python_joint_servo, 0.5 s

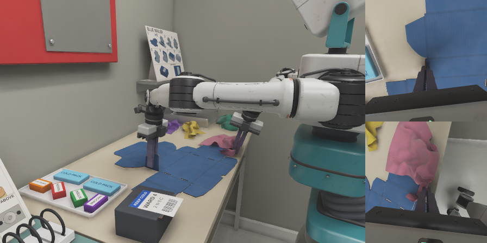R joints 86 53 -105 133 -121 80 -16, 386 -204 23, 28 -6 -96, -94 -21 -26, 4. L joints 88 15 -102 56 -87 76 -135, 607 122 26, 7 0 -100, 5 -100 0, 4. Torso joints 381. Base. Camera 74 784 429, 50 -83 -27, -85 -52 3
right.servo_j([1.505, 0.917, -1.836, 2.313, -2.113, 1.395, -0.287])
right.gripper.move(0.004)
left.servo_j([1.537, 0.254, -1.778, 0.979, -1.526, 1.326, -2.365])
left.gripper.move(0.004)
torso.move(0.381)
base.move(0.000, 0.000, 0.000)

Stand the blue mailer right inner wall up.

right.servo_j([1.507, 0.920, -1.836, 2.307, -2.107, 1.391, -0.299])
right.gripper.move(0.000)
left.servo_j([1.534, 0.231, -1.776, 0.939, -1.524, 1.329, -2.352])
left.gripper.move(0.000)
